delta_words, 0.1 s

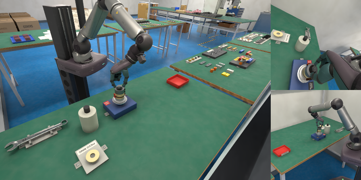R -64 385 580, 0 100 -1, -99 -1 -17, 15, tips 15 26 125, 15 69 125, 6 43 74, -10 40 66, -21 39 60. Base. Camera 542, 2 58 82, 100 -4 0

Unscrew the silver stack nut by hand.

R down 1 cw 2 open 1t500500500i499500500m500500499r500500500l500500500 B500500500
